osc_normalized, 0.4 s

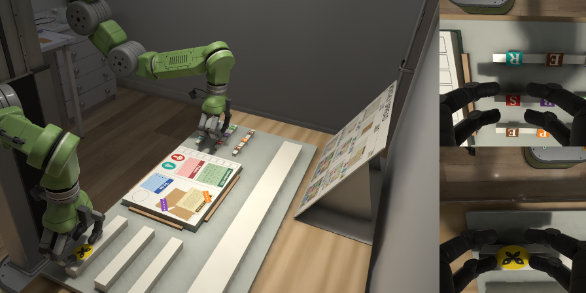R 456 -322 35, 0 0 -100, -2 100 0, 29, tips 19 -24 130, 18 20 130, -18 27 131, -18 -27 131. L 510 228 54, 0 0 -100, -1 100 0, 28, tips 19 21 131, 18 -22 131, -18 -22 130, -18 22 131. Base. Camera 946 -702 657, -35 77 -53, 90 43 5

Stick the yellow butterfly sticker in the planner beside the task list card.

[-0.001, 0.001, 0.038, 0.000, 0.000, 0.000, 0.64, 0.000, 0.000, 0.000, 0.000, 0.000, 0.000, 0.000, 0.000, 0.000, 0.000, 0.000, 0.000, 0.000, 0.000, 0.000, 0.000, 0.000, 0.000, 0.56, 0.000, 0.000, 0.000, 0.000, 0.000, 0.000, 0.000, 0.000, 0.000, 0.000, 0.000, 0.000, 0.000, 0.000, 0.000]
